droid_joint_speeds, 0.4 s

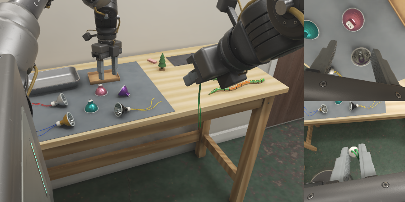R joints 101 -4 -69 86 -65 13 90, 433 216 317, -12 70 -70, 98 18 0, 16. L joints -40 124 -19 73 -33 48 -136, 365 722 84, -7 -13 -99, 84 53 -13, 59. Torso joints 666. Camera 176 -202 584, 31 77 -55, 93 -36 1

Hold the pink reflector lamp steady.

[0.00, 0.00, 0.00, 0.00, 0.00, 0.00, 0.00, 1.00, 0.13, -0.40, -0.20, -0.51, 0.42, 0.78, -0.61, 0.47, 0.000]
